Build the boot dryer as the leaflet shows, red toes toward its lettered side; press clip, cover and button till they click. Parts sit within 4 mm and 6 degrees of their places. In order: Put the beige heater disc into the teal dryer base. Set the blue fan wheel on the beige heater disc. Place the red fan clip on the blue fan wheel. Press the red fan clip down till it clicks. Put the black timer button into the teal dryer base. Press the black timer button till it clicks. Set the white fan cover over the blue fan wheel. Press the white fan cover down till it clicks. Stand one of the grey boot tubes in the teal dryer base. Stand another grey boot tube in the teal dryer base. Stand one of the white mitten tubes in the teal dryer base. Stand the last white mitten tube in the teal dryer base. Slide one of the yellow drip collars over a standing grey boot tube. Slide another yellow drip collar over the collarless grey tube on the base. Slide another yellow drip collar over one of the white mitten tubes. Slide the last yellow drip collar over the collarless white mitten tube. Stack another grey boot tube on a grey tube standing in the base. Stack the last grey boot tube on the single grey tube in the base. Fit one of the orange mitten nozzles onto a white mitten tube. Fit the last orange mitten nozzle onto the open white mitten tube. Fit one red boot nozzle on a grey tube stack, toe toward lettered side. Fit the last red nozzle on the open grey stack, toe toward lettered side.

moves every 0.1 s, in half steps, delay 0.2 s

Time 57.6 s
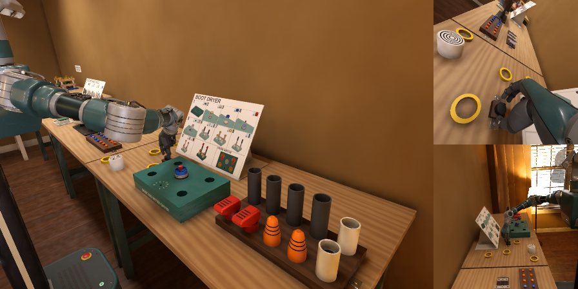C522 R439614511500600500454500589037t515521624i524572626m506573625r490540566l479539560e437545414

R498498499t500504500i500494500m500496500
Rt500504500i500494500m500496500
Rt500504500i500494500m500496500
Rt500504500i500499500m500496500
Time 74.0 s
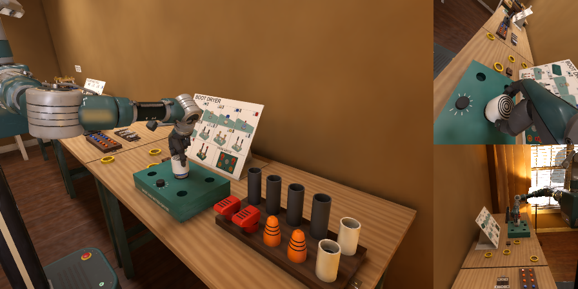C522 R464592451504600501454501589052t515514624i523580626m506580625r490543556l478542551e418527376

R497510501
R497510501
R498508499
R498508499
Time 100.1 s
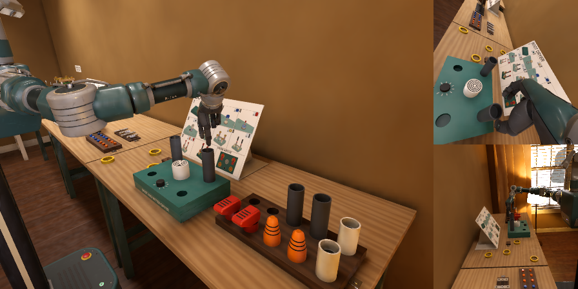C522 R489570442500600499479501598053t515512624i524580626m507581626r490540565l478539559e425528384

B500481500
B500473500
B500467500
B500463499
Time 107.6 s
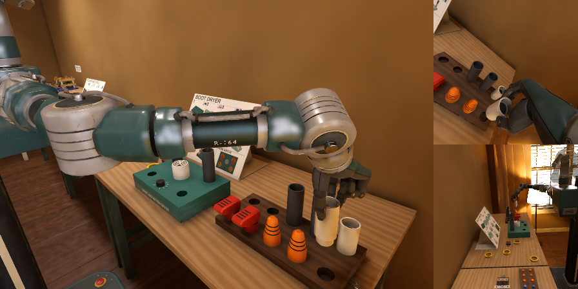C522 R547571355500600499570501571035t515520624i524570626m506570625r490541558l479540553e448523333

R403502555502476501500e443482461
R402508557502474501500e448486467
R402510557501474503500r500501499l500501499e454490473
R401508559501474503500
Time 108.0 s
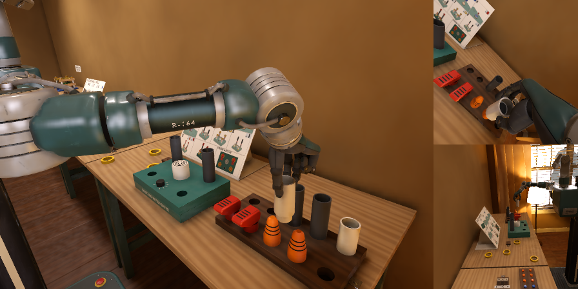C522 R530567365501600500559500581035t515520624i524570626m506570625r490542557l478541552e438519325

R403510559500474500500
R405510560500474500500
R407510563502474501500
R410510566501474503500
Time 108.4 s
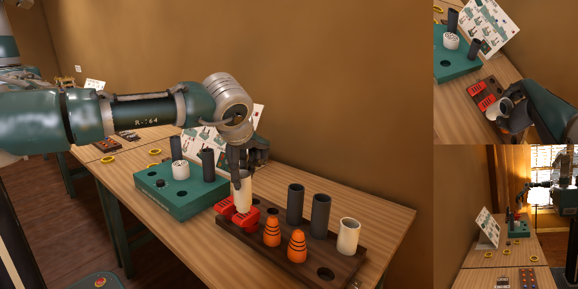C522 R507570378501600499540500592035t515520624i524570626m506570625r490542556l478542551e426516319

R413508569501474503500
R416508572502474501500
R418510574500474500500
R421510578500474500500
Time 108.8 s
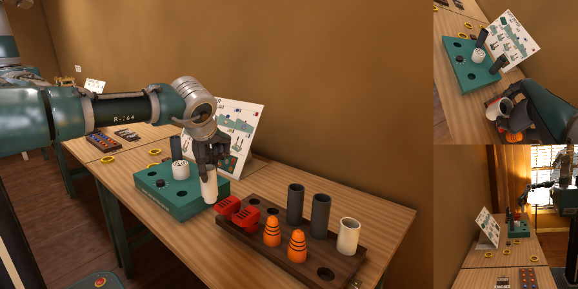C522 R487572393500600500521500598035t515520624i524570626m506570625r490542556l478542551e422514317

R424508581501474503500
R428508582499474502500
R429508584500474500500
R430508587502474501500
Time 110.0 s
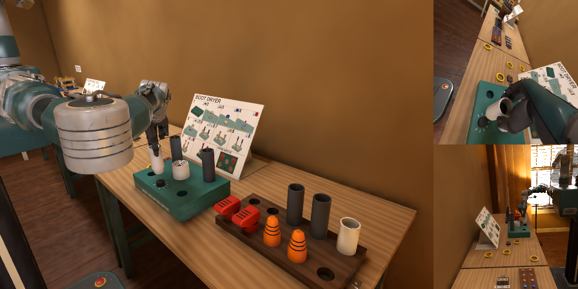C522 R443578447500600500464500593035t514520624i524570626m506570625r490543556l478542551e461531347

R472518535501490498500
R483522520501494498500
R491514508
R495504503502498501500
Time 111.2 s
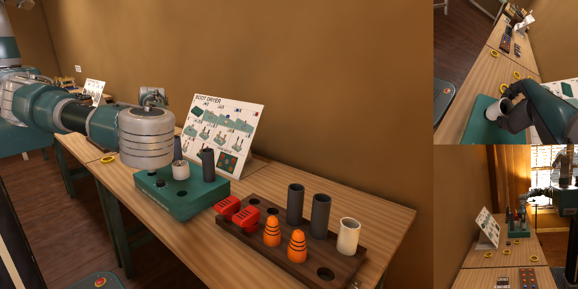C522 R436584458498600498454501589035t514520624i524570626m506570625r490543556l478542551e467536359

R497510501
R498510499
R496510499
R498510499
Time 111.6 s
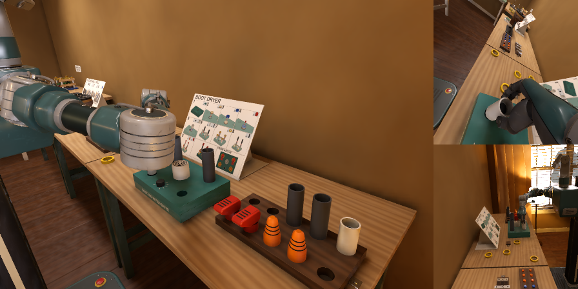C522 R436587458498600498454501589035t515520624i524570626m506570625r490543556l478542551e467537359

R497510501
R497510501
R496510501
R496508501
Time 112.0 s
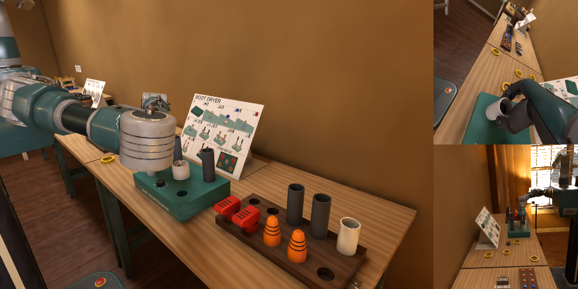C522 R436589458498600498454501589035t515520624i524570626m506570625r490543556l478542551e467537359

R498508499
hold
hold
hold
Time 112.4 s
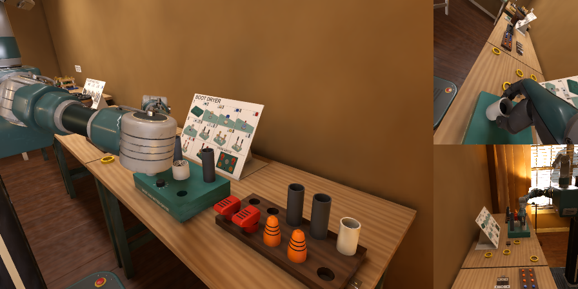C522 R436591458498600498454501589035t515520624i524570626m506570625r490543556l478542551e467538359

hold
R497500501
R498502499
hold
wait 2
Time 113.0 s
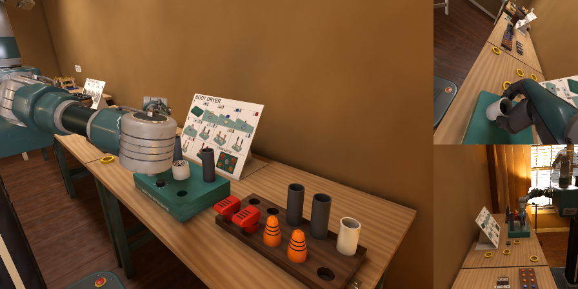C522 R436591458498600498454501589035t515520624i524570626m506570625r490543556l478542551e467538359

Rt500511498i499494499m500495499
R497500501t500501500i500499500m500499500
Rt500499500i500501500m500501500
R498498499t500499500i500502500m500502500
R498482499t500499500i500502500m500502500
R498462499t500498500i500503500m500503500
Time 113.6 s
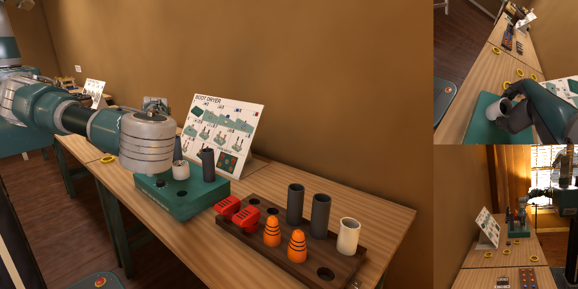C522 R436591458498600498454501589039t515518624i524572626m506572626r490543556l478542551e467538359

R501438498500502500500t500492500i500509500m500509500r500498503l501498502
R507426492500504500500t500489500i500512500m500513500r500499503l500499502
R533432475500514500500t500492500r500498507l500499504
R562448457500526500500r500499505l500499503
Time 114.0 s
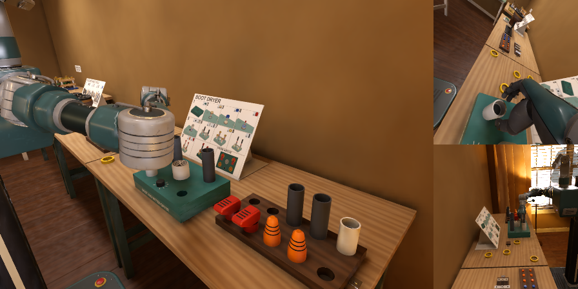C522 R437582457498600498455501589050t515513625i524579626m506578626r490542558l478541552e467536359

R580470446500532500500r500500504l501497504
R586488441498534499500r500500502l501498503
R588498442498534499500r500500502l501500504
R588498442501536498500t500501500l500500502
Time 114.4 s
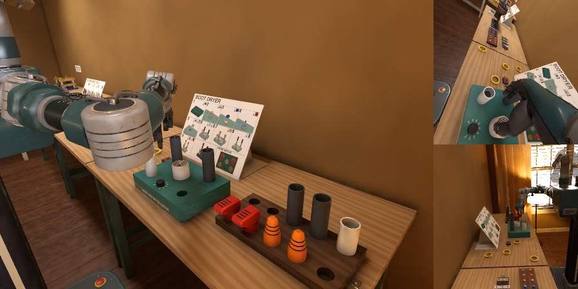C522 R451572448497600499473501596063t515507625i524585626m506586626r490541564l479539557e461529347

R588498442501536498500r500499501l500500501
R586498439499534497500
R586500439498534499500
R586500441498536499500
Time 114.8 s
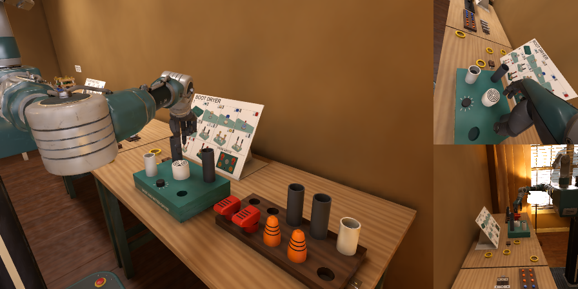C522 R473572433498600499502501600063t515508625i524585626m506586626r490540566l479539559e449523333

R588498442499536497500
R588498442501536498500
R586498439501534498500e488498490
R586498439499534497500e494504494
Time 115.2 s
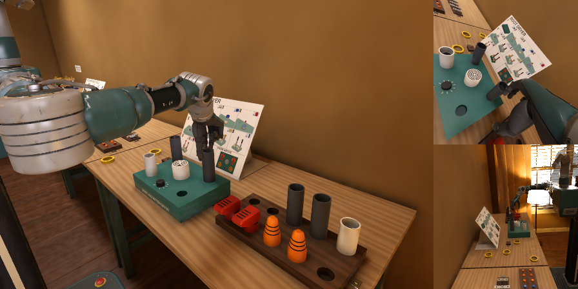C522 R493572420498600500529501596063t515508625i524585626m506586626r490540566l479539559e444521329

R586498441499536497500
R586500441498536499500
R586498441499534497500
R588498442499534497500
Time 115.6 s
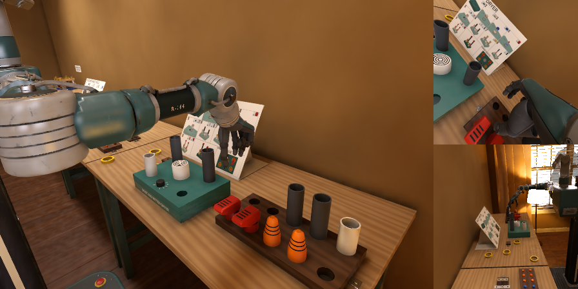C522 R510572409498600500550501586063t515508625i524585626m506586626r490540566l479539559e443521329

R586498441501536498500
R586498441501536498500
R586496441499534497500
R588496442499534497500
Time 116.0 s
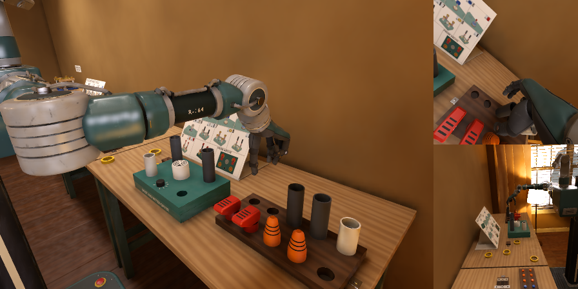C522 R532572394498600501573501568063t515508625i524585626m506586626r490540566l479539559e447523332

R588498442499536497500
R586498441499536497500
R586500441499534497500
R585508443499534497500
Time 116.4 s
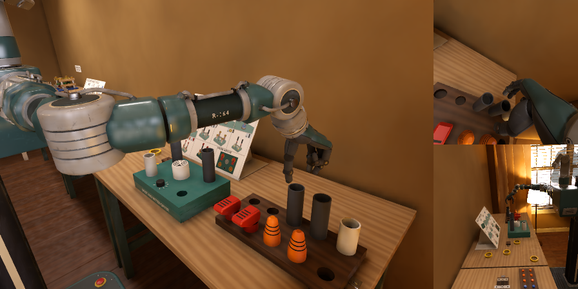C522 R549572382499600500587501549063t515508625i524585626m506586626r490540566l479539559e452525337

R577526451499532497500
R565540460499526497500
R540550475499516497500e533518555
R516556490499508497500e519516533
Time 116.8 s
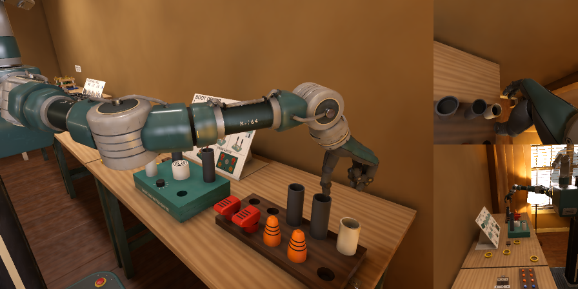C522 R567576370499600501596501527063t515508625i524585626m506586626r490540566l479539559e462530349

R501548496
R496534501
R495516503
hold
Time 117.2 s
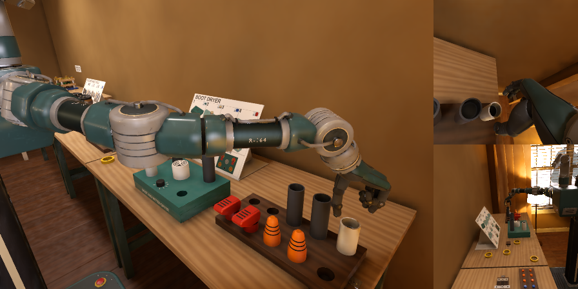C522 R572588368500600500598500521063t515508625i524585626m506586626r490540566l479539559e466533356

hold
R496498501
hold
hold
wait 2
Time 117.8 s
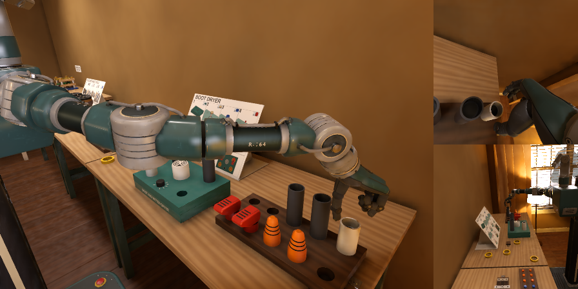C522 R572589368500600500598500521063t515508625i524585626m506586626r490540566l479539559e466534356

R493496502
hold
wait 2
R495510503t500502500i500499500m500497500
R494524505t500505500i500497500m500495500
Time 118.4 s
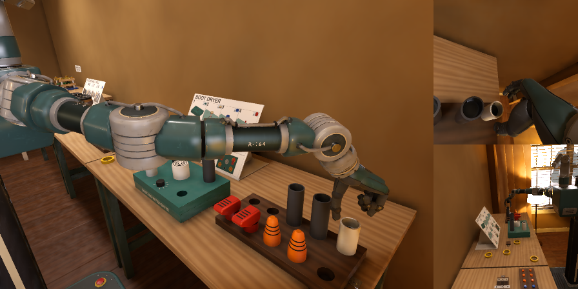C522 R572589368500600500598500521063t515508625i524585626m506586626r490540566l479539559e466534356

R494534505m500495500
R495538503t500504500i500496500m500494500
R496534501t500504500i500496500m500494500
R496524501t500504500i500496500m500494500
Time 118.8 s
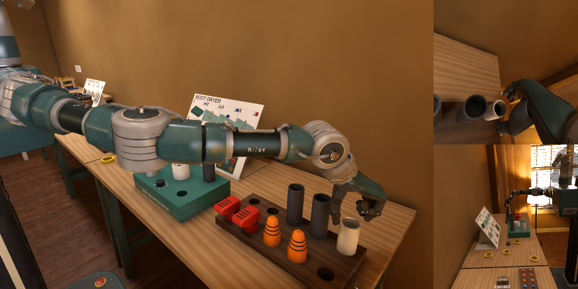C522 R571594368500600500598500521056t515512625i524583626m506581626r490540566l479539559e466535356

R496510501t500504500i500495500m500494500
Rt500504500i500494500m500494500
Rt500504500i500494500m500494500
Rt500504500i500493500m500494500
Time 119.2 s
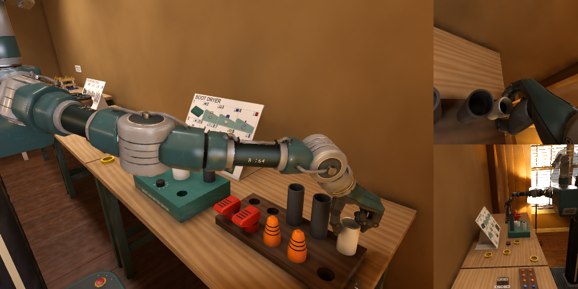C522 R572600368500600500598500521043t515517625i524577626m506573626r490540566l479539559e466538358

Rt500500499i500493500m500499499
R495494503i500493500
R495480503t500507499i499497499m500495498
R494460500t501516498i499495498m500492498r500501498l500501498
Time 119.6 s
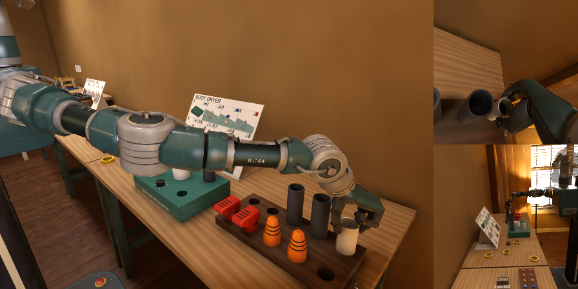C522 R572600368500600500598500521038t515517624i524570626m506570626r490540566l479539559e467538358

R494434500t502518497i499494498m500492498r500500497l501501497
R494414500i499493498r500500497
R494400500t501516497m500492497r500500497l501501498
R491394501500498500500i499492498m499491497r500500497l500500498
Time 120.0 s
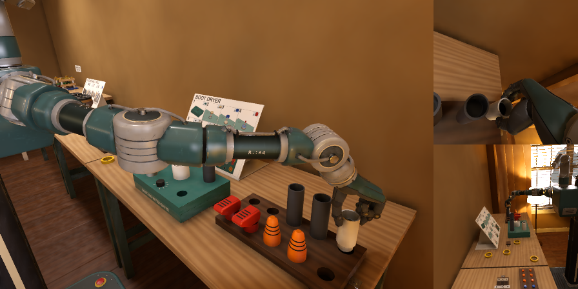C522 R572592368500600500598500521035t515519624i524570626m506568625r490540564l479539557e466535356

R477396507500492500500t501517497r500500497l500500498
R457404509500484500500t501519496i499491498m500490497r500500497l500500498
R433428512500476500500t501521495i499490497m500489496l500501498
R414456519500468500500r500501498l500501498
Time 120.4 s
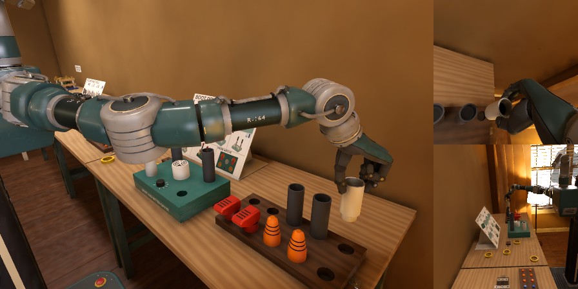C522 R569568369500600500597500525035t515519624i524569625m506568625r490540560l479540554e463527350

R407484521499464502500r500501498l500501498
R407500523501462503500
R406510525502462501500
R406514525502462501500r499501499l500501499
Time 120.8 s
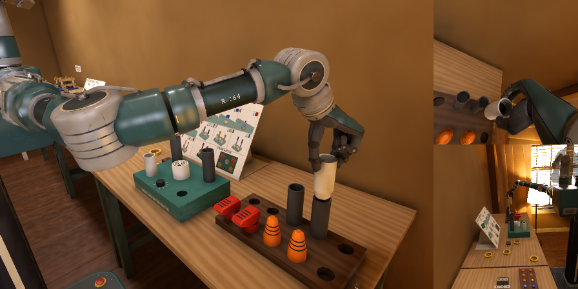C522 R554560372500600499590500544034t515519624i524569625m506568625r490541558l478541552e454525339

R409516523502462501500
R410518526501462503500e458500468
R411516528501462503500r500502499e462508473
R416516532502462501500
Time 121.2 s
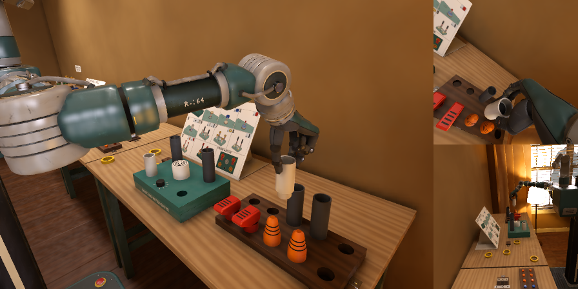C522 R534562377501600500574500567034t515519624i524569625m506568625r490542556l478542551e442519328

R418516533500464500500
R420516533499464502500
R423516536499462502500
R428516540502462501500
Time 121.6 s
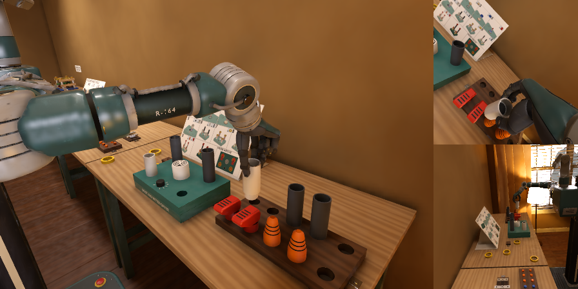C522 R516566384501600500553500585034t515519624i524569625m506568625r490543555l478542551e434520322

R432514543502464501500
R433514546500464500500
R436514549499462502500
R438514550499462502500
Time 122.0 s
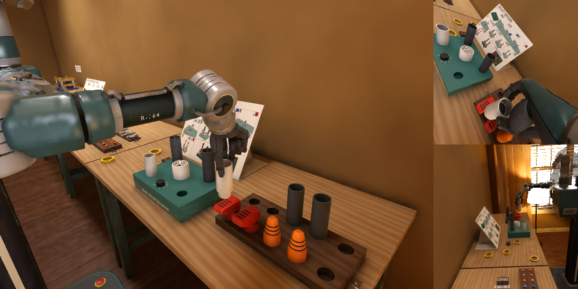C522 R500570392500600500527500596034t515519624i524569625m506568625r490543555l478542550e430519321

R441514553502464501500
R443514553502464501500
R443516553500464500500
R443516553500464500500
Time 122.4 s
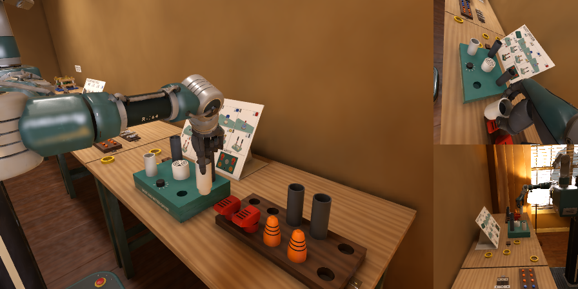C522 R487573402500600500499500600034t515519624i524569625m506568625r490543555l478542550e433520322

R446516552500464500500
R451516549500466500500
R457518543500472500500
R464520535500478500500
